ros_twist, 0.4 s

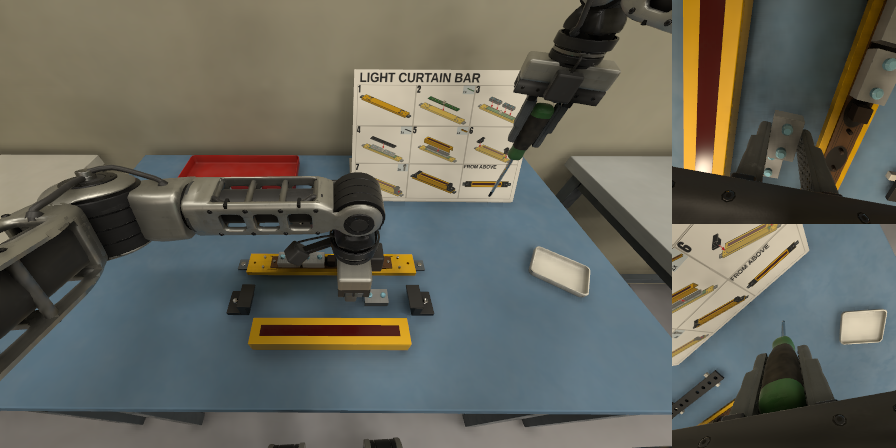R 526 -361 227, 0 0 -100, -48 -88 0, 29. L 342 -39 43, 0 0 -100, 100 -5 0, 27. Base. Head -2 49. Camera 118 -3 470, 66 -3 -75, -4 -100 0

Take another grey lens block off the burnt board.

right_twist: {linear: {x: 0.000, y: 0.000, z: 0.000}, angular: {x: 0.00, y: 0.00, z: 0.00}}
right_gripper: {position: 0.019}
left_twist: {linear: {x: -0.010, y: -0.001, z: -0.055}, angular: {x: 0.00, y: 0.00, z: 0.00}}
left_gripper: {position: 0.000}
cmd_vel: {linear: {x: 0.000, y: 0.000}, angular: {z: 0.000}}
head: {pan: 0.00, tilt: 0.00}
